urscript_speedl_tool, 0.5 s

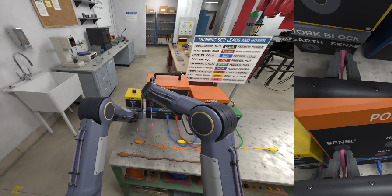R 31 449 615, 8 71 70, 99 0 -11, 12. L -74 639 627, 12 70 70, 99 -7 -10, 12. Base. Camera 690, 0 59 80, 100 0 0

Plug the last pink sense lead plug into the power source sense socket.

speedl(in_tool([0.000, 0.000, -0.001, 0.00, -0.01, 0.00]), a=5) # right
rq_move(200) # right
speedl(in_tool([-0.001, 0.000, -0.002, 0.00, 0.00, 0.00]), a=5) # left
rq_move(196) # left
set_base([-0.001, 0.000, 0.001])
